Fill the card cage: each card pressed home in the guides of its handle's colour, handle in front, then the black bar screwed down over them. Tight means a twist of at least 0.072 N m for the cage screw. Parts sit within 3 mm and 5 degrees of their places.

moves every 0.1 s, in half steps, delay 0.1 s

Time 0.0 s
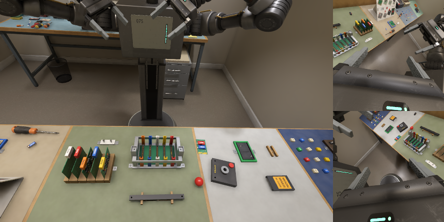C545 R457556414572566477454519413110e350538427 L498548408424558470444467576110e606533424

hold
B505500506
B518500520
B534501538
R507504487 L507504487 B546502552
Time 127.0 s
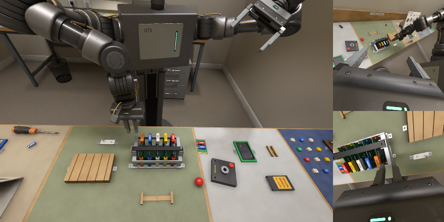C545 R475627345509599490401508489019e415527356 L568544381434558453428467560110e645545451

R440500515487402509500
R440500515485402509500
R442500515485404509500
R442498515485404511500
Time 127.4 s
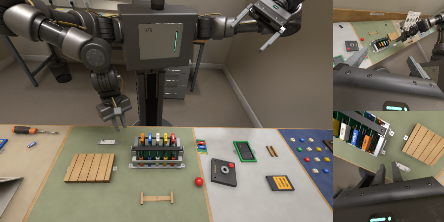C545 R462627348512599488431499428019e400530359 L568544381434558453428467560110e645545451

R442498515483404511500e426532526
R442500515483404511500e421538529
R442502515483404511500e423536535
R442500515483404513500
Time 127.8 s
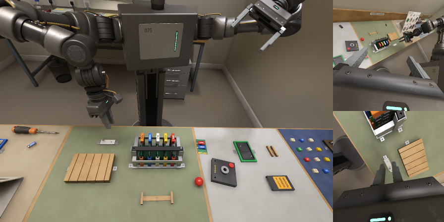C545 R451627352514598485491486401019e384535365 L568544381434558452428467560110e645545451

R442504515481406512500
R446516515479410510500
R463554509474432502500
R482588500473460492500
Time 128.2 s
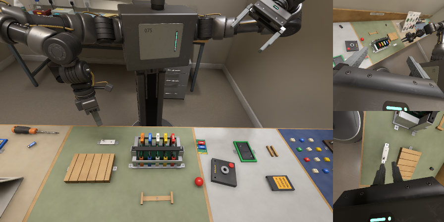C545 R439628354518597482554475420019e369543374 L568544381434558452428467560110e645545451

R492600497481484488500
R498588496489496491500
R502564496
R504542498
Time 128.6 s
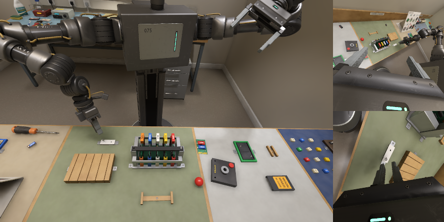C545 R436646354527592473566462435019e360560379 L568544381434558453427467560110e645545451

R504520498
hold
R500500500
hold
